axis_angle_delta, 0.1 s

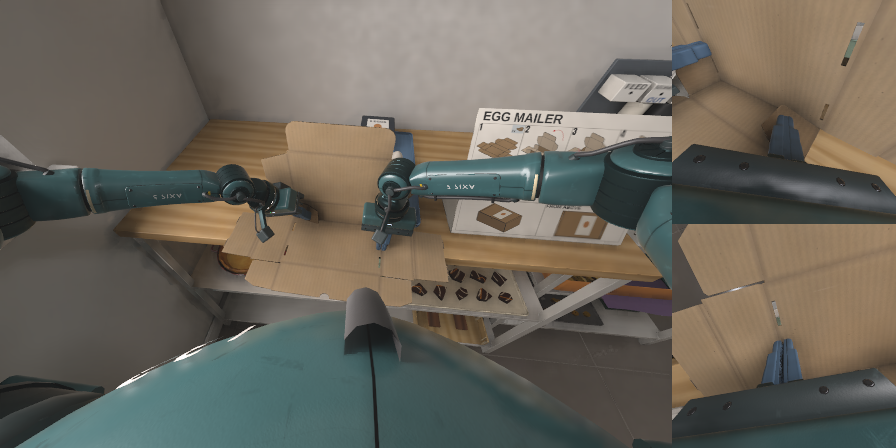R 467 -69 855, 0 0 -100, 6 100 0, 2. L 518 130 886, 38 -52 -77, 24 86 -46, 0. Base. Head 6 50. Camera 101 8 1357, 64 7 -76, 10 -99 0

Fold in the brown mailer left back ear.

right position: -0.1 -0.2 -2.0; rotation: 0.01 1.00 0.09 2.9; gripper: 0.0
left position: -2.2 3.4 -0.3; rotation: -0.53 0.79 0.31 14.4
base: 0.0 0.0 0.0
